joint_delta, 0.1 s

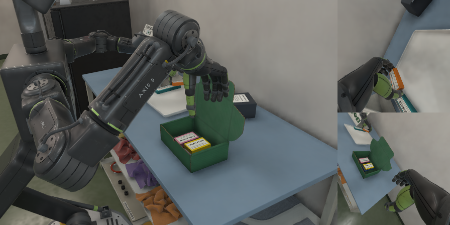R joints 101 83 -60 94 110 -93 -21, 398 -422 1123, 7 0 -100, 78 63 5, 67, tips 15 5 125, 21 88 125, 4 88 125, -12 88 122, -28 90 109. L joints 80 53 -90 79 54 -52 25, 621 380 828, 4 30 -95, -99 15 0, 65, tips 15 -6 124, 21 -86 125, 4 -87 125, -13 -81 122, -27 -89 109. Torso joints 343. Base. Camera 147 -986 1437, 25 84 -48, 95 -31 -3

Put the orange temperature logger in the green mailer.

R500500500500500500500499t500500500r500500500l500500500 L500499500502499498502485t501481499i499514499m500506499r500500500l500501500 B500500500
